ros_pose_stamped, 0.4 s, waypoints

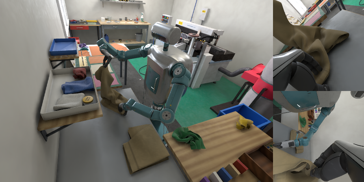R 502 -157 371, 44 50 -74, -54 81 23, 0, tips 15 36 125, 21 50 126, 4 51 126. L 414 64 16, 2 -5 -100, -31 95 -5, 38, tips 15 -20 124, 21 -73 126, 4 -73 125. Base. Camera 667 834 860, -35 -73 -59, -92 38 7
right_pose: {position: {x: 0.5023, y: -0.1570, z: 0.3713}, orientation: {x: -0.231, y: 0.905, z: 0.201, w: 0.296}}
right_gripper: {position: 0.0000}
right_thumb: {thumb_x: 0.0155, thumb_y: 0.0360, thumb_z: 0.1253}
right_index: {index_x: 0.0209, index_y: 0.0500, index_z: 0.1256}
right_middle: {middle_x: 0.0039, middle_y: 0.0506, middle_z: 0.1263}
left_pose: {position: {x: 0.4138, y: 0.0639, z: 0.0160}, orientation: {x: -0.155, y: 0.988, z: -0.025, w: 0.007}}
left_gripper: {position: 0.0379}
left_thumb: {thumb_x: 0.0149, thumb_y: -0.0198, thumb_z: 0.1242}
left_index: {index_x: 0.0209, index_y: -0.0727, index_z: 0.1255}
left_middle: {middle_x: 0.0040, middle_y: -0.0727, middle_z: 0.1252}
base: {forward: 0.0000, left: 0.0000, turn_left: 0.000}

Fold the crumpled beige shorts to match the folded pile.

right_pose: {position: {x: 0.5027, y: -0.1571, z: 0.3715}, orientation: {x: -0.231, y: 0.905, z: 0.201, w: 0.296}}
right_thumb: {thumb_x: 0.0193, thumb_y: 0.0722, thumb_z: 0.1076}
right_index: {index_x: 0.0185, index_y: 0.0264, index_z: 0.1135}
right_middle: {middle_x: 0.0049, middle_y: 0.0383, middle_z: 0.1194}
left_pose: {position: {x: 0.4150, y: 0.0592, z: 0.0123}, orientation: {x: -0.155, y: 0.987, z: -0.030, w: 0.005}}
left_gripper: {position: 0.0243}
left_thumb: {thumb_x: 0.0149, thumb_y: -0.0248, thumb_z: 0.1242}
left_index: {index_x: 0.0209, index_y: -0.0632, index_z: 0.1256}
left_middle: {middle_x: 0.0042, middle_y: -0.0642, middle_z: 0.1253}
base: {forward: 0.0001, left: 0.0000, turn_left: 0.000}
